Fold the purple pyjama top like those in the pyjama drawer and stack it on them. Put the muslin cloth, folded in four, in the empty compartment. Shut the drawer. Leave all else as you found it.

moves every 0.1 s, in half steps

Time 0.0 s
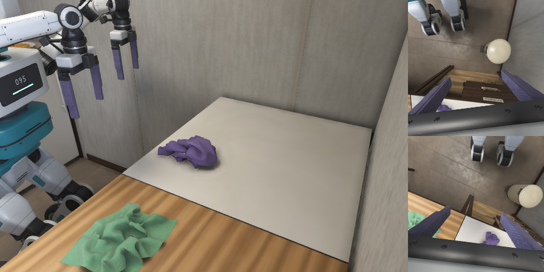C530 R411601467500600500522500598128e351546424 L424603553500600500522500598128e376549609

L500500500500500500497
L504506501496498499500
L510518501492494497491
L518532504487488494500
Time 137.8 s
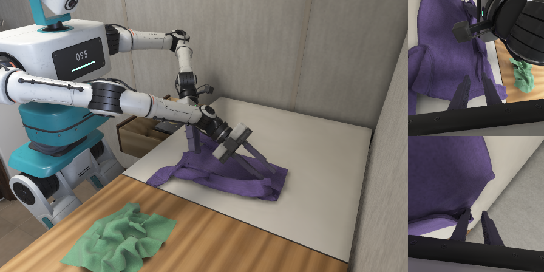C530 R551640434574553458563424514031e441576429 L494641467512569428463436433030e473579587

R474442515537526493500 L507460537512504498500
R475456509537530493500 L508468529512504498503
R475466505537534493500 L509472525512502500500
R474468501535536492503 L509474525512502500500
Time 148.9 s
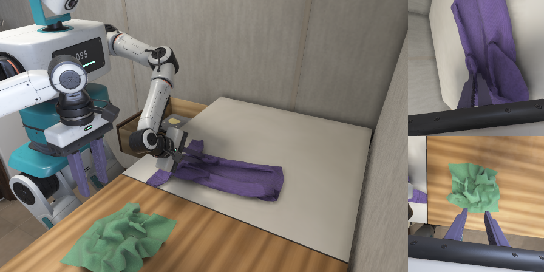C530 R439613386500600500451500413043e373562355 L499648465557560555469579446008e468574495

hold
hold
hold
L498504500
hold
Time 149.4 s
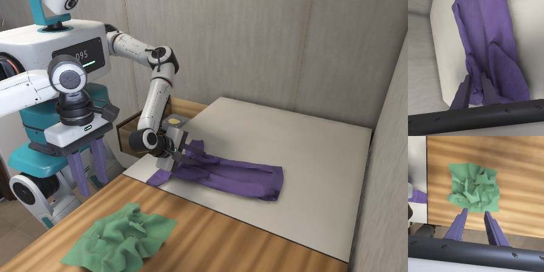C530 R439613386500600500451500413043e373562355 L499648466558560556470579446025e468573495

hold
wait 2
L492498487500500500503
L485488474498500500504
L483470463494502501500
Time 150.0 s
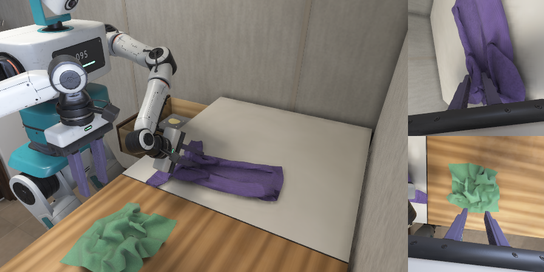C530 R439613386500600500451500413043e373562355 L497646462558560555470578446029e467573493

L489454462488504500500
L498448467482506502500
L511450475477508503503
L526456483472510500500
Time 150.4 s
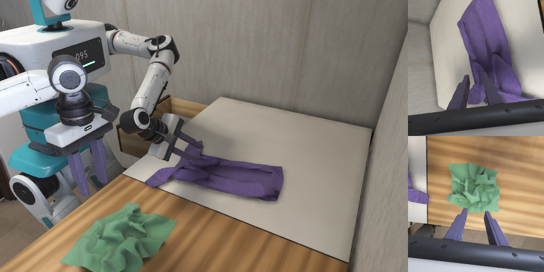C530 R439613386500600500451500413043e373562355 L498635455560568542465569436032e469565495

L542464489470510500500
L555470493468508500500
L565472496468508500504
L573474499468510498500
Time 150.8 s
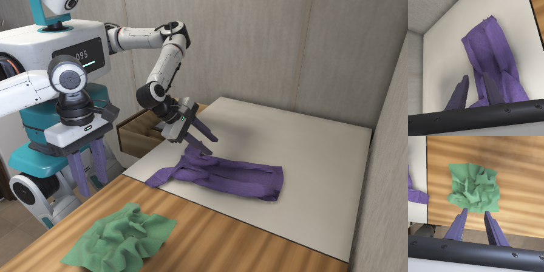C530 R439613386500600500451500413043e373562355 L511628454562576520461552424036e478557510

L577478500468510498500
L581482500470510498500
L581484498470510498504
L577490498468510500500
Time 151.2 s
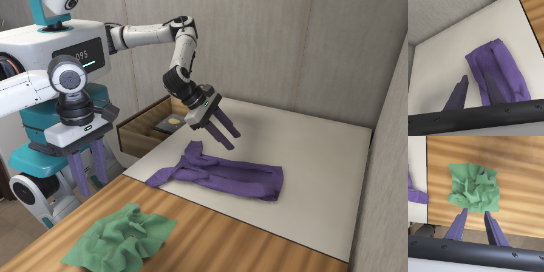C530 R439613386500600500451500413043e373562355 L528624454564577497455534417040e484555527

L573496499470508500500
L568502501474504499500e508512551
Re498496500 L565506498476502497500
L565514498476502497500
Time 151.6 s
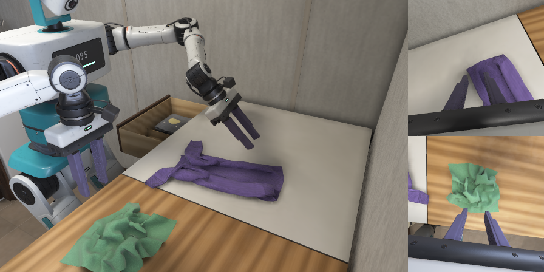C530 R439613386500600500451500413043e373562355 L543625453564574480453518414040e486558538

L564522500476502497503
L564532502476502497500
L560534502478502497500
L548530500482502498500
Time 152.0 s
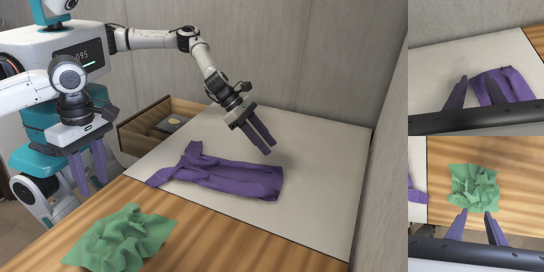C530 R439613386500600500451500413043e373562355 L556631454565569468452504412043e487566544

L536522501486502498500
L518512500
L506504501
hold
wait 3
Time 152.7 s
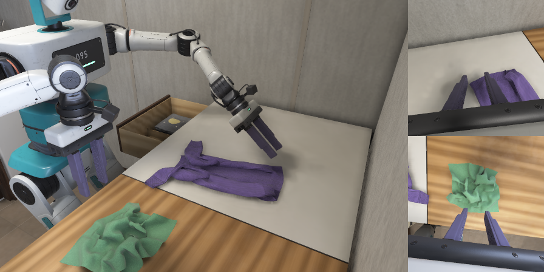C530 R439613386500600500451500413043e373562355 L560634454565567464451500413043e487570545

hold
L498500498
hold
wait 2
L504508502
